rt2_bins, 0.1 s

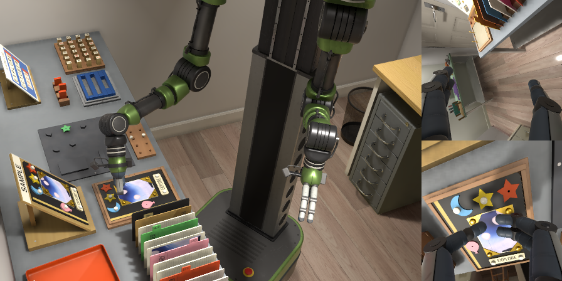R 529 -221 37, -2 2 -100, -68 -74 0, 14, tips 0 -17 131, 12 14 131, -12 14 131. L 403 374 240, 69 32 -65, -59 -28 -76, 126, tips 0 75 145, 12 -74 147, -12 -74 147. Base. Camera 1414 687 1434, -62 -40 -68, -60 80 8

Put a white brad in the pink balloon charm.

0 110 119 128 132 132 127 230 128 128 128 128 128 128 128 128 128 128 128 128 128 128 128 0 128 128 128 128 128 128 128 128 128 128 128 128
